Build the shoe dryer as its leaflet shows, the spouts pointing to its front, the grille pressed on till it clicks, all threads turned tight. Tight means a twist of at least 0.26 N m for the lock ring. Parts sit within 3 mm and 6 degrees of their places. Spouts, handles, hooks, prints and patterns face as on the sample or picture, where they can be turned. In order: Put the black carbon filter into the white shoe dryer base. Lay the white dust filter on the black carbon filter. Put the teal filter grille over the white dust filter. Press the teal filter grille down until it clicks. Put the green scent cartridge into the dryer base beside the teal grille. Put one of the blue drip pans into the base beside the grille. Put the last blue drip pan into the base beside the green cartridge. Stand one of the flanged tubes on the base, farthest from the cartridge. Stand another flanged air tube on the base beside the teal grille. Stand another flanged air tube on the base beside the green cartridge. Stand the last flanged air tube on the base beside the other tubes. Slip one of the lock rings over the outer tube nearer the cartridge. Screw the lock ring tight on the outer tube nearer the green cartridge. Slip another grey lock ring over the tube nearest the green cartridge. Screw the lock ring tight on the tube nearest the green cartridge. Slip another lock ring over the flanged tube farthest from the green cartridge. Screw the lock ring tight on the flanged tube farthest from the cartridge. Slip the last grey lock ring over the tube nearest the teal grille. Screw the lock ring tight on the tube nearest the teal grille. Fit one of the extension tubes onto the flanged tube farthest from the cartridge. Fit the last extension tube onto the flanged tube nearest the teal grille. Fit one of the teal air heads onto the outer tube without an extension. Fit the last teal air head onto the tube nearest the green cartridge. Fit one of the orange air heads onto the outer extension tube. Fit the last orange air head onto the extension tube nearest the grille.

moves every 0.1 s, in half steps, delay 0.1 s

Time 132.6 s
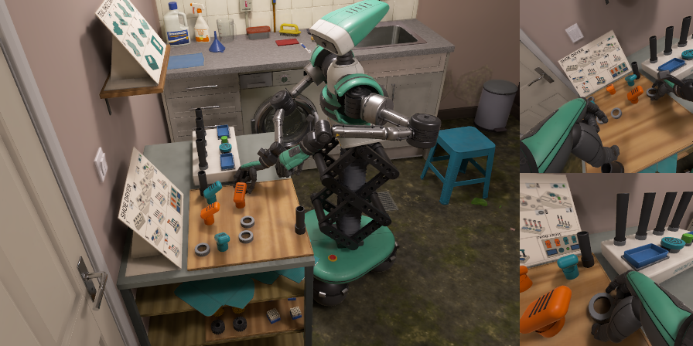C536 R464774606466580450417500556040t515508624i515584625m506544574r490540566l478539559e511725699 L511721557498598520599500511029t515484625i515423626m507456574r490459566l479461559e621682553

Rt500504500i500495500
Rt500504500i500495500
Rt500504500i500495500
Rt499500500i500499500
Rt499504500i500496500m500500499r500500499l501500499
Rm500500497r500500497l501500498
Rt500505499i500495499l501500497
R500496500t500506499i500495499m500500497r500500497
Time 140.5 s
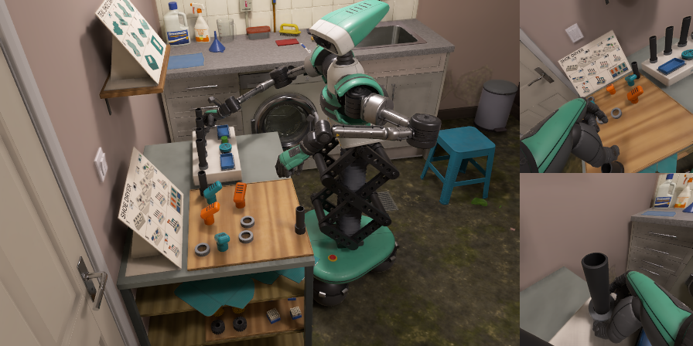C536 R412759703445578471453501588032t515513624i515576626m506544568r490541560l478540555e510717756 L511721557498598520599500511029t515484625i515423626m507456574r490459566l479461559e621682553

Rt501504500i500496499
Rt500501500i500499500
R500500500t500499500i500501500
R500498500t500499500i500501500
R500496500500498497500t500498500i500502500
R500490500500484497500t500497500i500502500
R500482500498470497500t500494500i500507500m500500501r500500501l500500501
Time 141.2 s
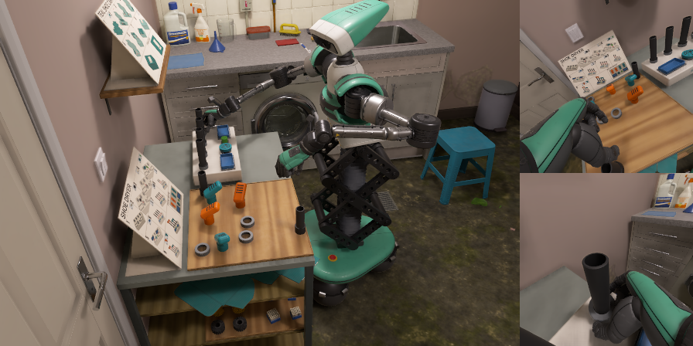C536 R412759703447579470452501588035t515511624i515579626m506544568r490541560l478540555e510717756 L511721557498598520599500511029t515484625i515423626m507456574r490459566l479461559e621682553

R503478500498462497500i500508500m500500503r500500502l500500502
R503478500499460496500t501498501i500506500m500500504r500499503
R503484500499460496500i500502500m500500504r500499503l500500502
R502490499496460495500m500500503r500500502
R502494499498460494500t500501500r500500502l500500502e509476526
